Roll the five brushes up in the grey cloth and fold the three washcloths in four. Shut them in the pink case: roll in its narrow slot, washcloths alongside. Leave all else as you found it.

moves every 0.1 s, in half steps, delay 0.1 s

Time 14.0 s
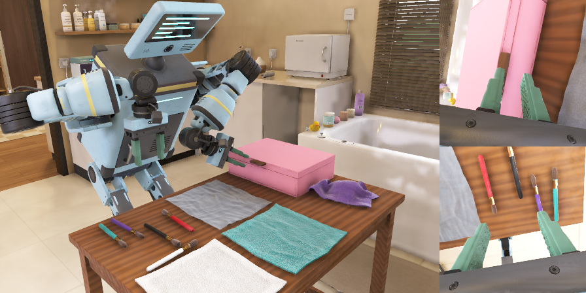C518 R448587491501600500428500431062e374546472 L520613553584547527463586466022e518536575

R481502489 L518518513511504484500
R487502491 L515514510508502488500
L508508506505502493500e504520498
R498500499500500500497 L502504501501500498497e504508501
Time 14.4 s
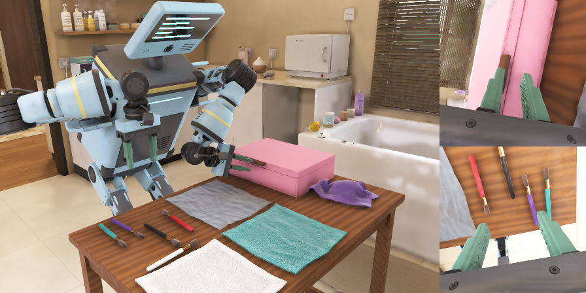C518 R444588488501600500428500431062e369547473 L524617556590532528474594475022e515542571

L500502500500500500500e500500500
hold
hold
hold
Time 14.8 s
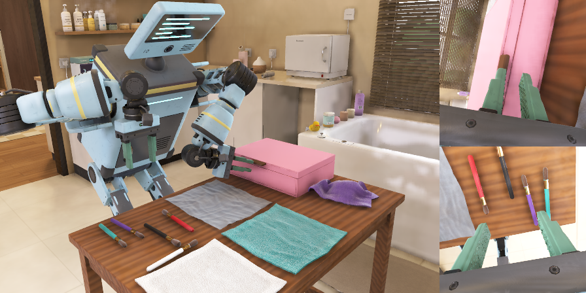C518 R443588488500600500428500431062e369548473 L524618556591531528476594476019e515543571

hold
hold
hold
L510500510
